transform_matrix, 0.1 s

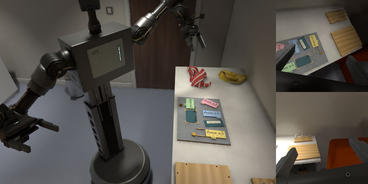R 433 -450 1304, 87 49 -7, 49 -83 27, 110. L 423 390 1341, 68 -9 -73, 11 -97 22, 110. Base. Camera 974 -444 1778, -64 48 -60, 64 77 -7
right matrix: -0.075 0.491 0.868 0.433 0.269 -0.829 0.491 -0.450 0.960 0.270 -0.070 1.304; gripper: 0.110
left matrix: 0.729 0.108 0.676 0.423 0.227 -0.970 -0.089 0.390 0.646 0.218 -0.732 1.341; gripper: 0.110
base: 0.000 0.000 0.000

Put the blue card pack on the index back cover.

right matrix: -0.074 0.490 0.868 0.433 0.268 -0.829 0.491 -0.450 0.960 0.270 -0.070 1.304
left matrix: 0.724 0.115 0.680 0.424 0.237 -0.967 -0.089 0.391 0.648 0.226 -0.728 1.341
base: 0.000 0.000 -0.001
